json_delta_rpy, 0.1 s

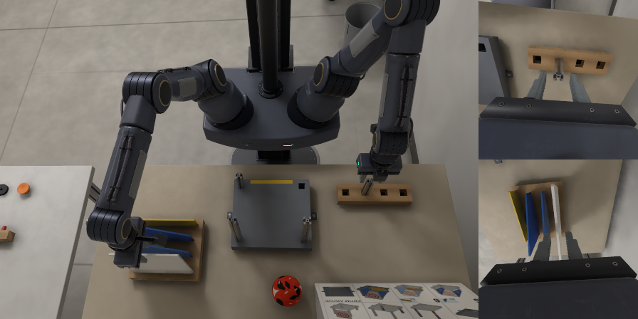R 593 -315 1109, 0 0 -100, 100 0 0, 27. L 330 303 983, 0 -1 -100, 0 100 -1, 43. Base. Camera 821 32 2072, -45 -10 -89, -4 99 -9

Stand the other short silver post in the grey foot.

{"left": {"position": {"x": -0.1, "y": 0.0, "z": -11.7}}}
